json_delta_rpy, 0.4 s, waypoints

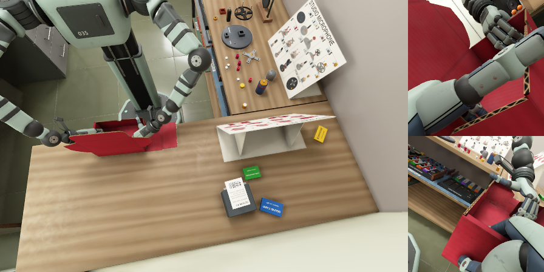R 364 -147 824, -37 12 -92, 10 99 9, 6, tips 18 34 102, 17 53 104, 4 53 105, -10 80 103. L 430 38 813, -2 -40 -92, -52 79 -34, 42, tips 101 3 35, 18 -52 105, 3 -51 105, -15 -55 101. Base. Camera 830 279 1754, -36 8 -93, 19 98 2

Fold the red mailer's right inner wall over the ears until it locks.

{"right": {"position": {"x": -3.3, "y": -0.3, "z": -12.9}, "rotation": {"roll": -1.1, "pitch": 2.0, "yaw": -0.2}, "grip": 0.12, "thumb": {"thumb_x": -0.8, "thumb_y": -2.7, "thumb_z": -0.2}, "index": {"index_x": -0.1, "index_y": 4.2, "index_z": -0.1}, "middle": {"middle_x": 0.0, "middle_y": 4.6, "middle_z": 0.0}, "ring": {"ring_x": 0.0, "ring_y": 4.3, "ring_z": 0.0}}, "left": {"position": {"x": -1.2, "y": 0.5, "z": -7.1}, "rotation": {"roll": 0.3, "pitch": 0.3, "yaw": 0.0}, "grip": 0.54, "thumb": {"thumb_x": -1.0, "thumb_y": 2.2, "thumb_z": 3.5}, "index": {"index_x": -0.7, "index_y": 0.4, "index_z": -0.2}, "middle": {"middle_x": 0.0, "middle_y": -0.2, "middle_z": 0.8}, "ring": {"ring_x": 0.2, "ring_y": 0.2, "ring_z": 0.0}}, "base": {"forward": 0.1, "left": 0.0, "turn_left": 0.0}}
